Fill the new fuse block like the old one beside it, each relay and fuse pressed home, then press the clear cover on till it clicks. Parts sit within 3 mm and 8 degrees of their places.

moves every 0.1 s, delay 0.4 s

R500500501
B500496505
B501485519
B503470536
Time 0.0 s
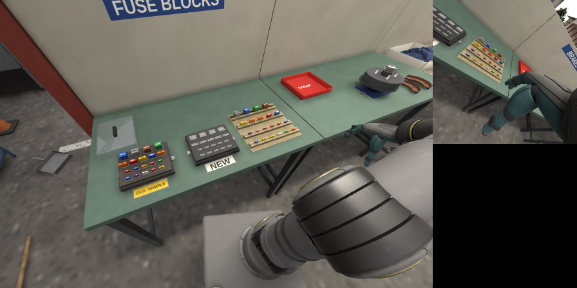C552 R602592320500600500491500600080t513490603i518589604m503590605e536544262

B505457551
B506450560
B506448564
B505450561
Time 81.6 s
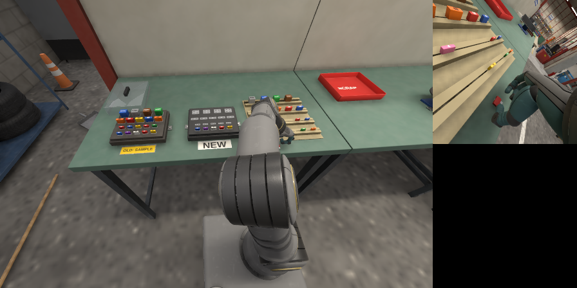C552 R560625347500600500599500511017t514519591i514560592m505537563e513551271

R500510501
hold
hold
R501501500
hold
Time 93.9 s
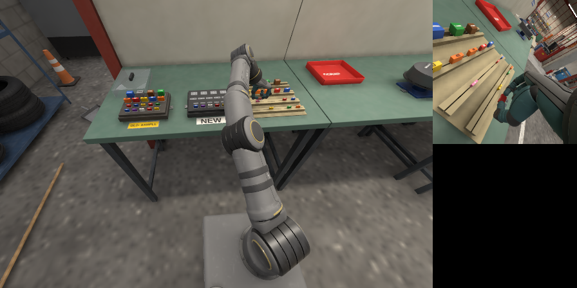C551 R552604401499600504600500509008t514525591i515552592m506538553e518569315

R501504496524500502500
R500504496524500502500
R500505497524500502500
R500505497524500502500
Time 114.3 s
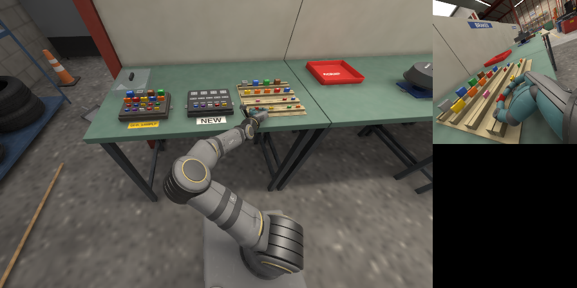C551 R551617401491530595600500509007t515524591i515551592m506538553e488578293

Rt499494500i499508499m500500505
Rt499497500m500500506
Rm500500505
Ri499501500m500500505
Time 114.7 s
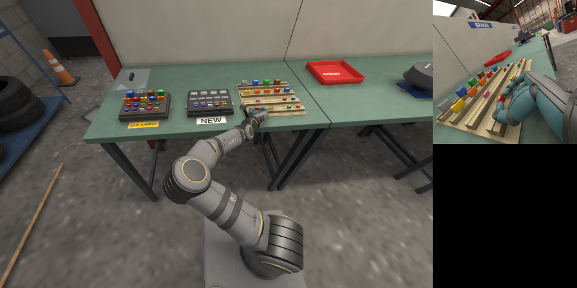C551 R551617401491530595600500509010t515522591i515553592m506538553e488578293

Rm500499504
hold
hold
hold
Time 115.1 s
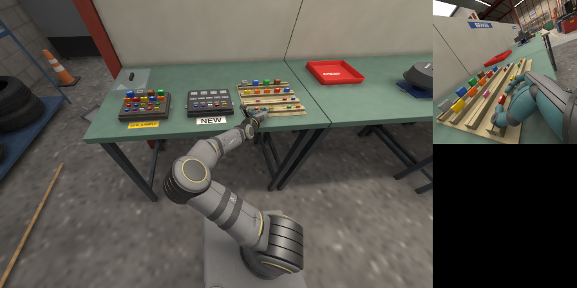C551 R551617401491530595600500510018t514518591i514560591m506537558e488578293

R501494495
R502486489
R502471486
R502461487
R502467492
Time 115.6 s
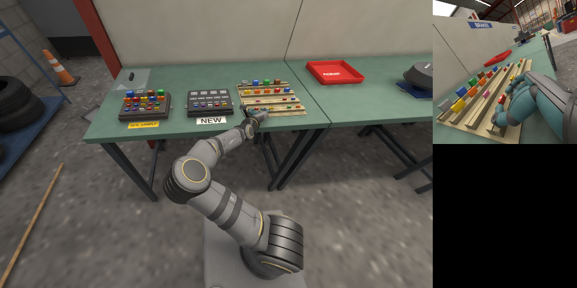C551 R551617401491530595600500510018t514518591i514561592m506536562e488578293

hold
hold
hold
R500499500
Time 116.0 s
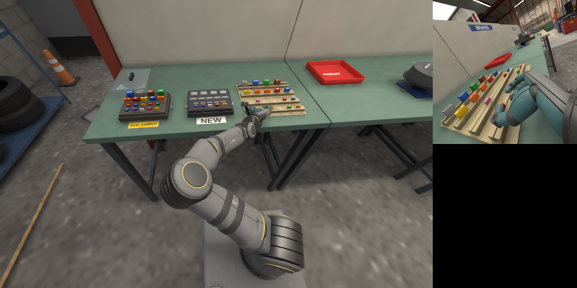C551 R551609397491530595600500510018t514518591i514561592m506536562e489572287

hold
hold
R501498501492500499500
R501496502484500498500
R501494502479500498500
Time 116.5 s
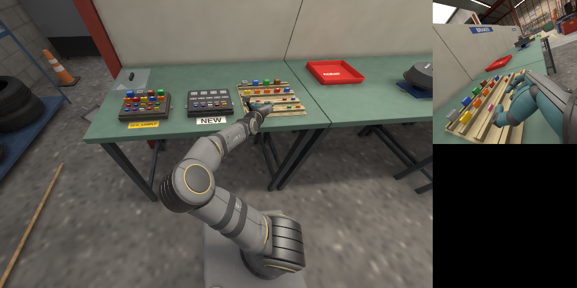C551 R551604396491530595600500510018t514518591i514561592m506536562e490569285

R501493502477500498500
R501493501476500498500e521478502
R501494502475500498500
R500494502476500498500
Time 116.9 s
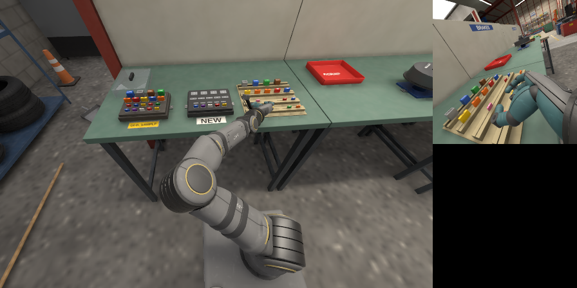C551 R551604396491537593600499510018t514518591i514561592m506536562e492567285

R501494502476500498500
R501493502476500498500
R500494503476500498500
R500494503476500498500
